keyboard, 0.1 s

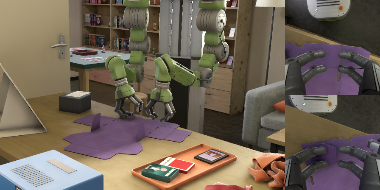R -37 510 1663, 32 93 -16, 83 -36 -42, 24, tips 18 -20 130, 18 20 130, -18 20 131, -18 -20 130. L 86 505 1603, -6 100 3, 89 6 -45, 27, tips 18 20 131, 18 -23 133, -18 -20 131, -18 20 131. Base. Camera 1283, 1 24 97, 100 -2 0

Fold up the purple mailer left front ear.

L> d17 s8 i1 j2 x2
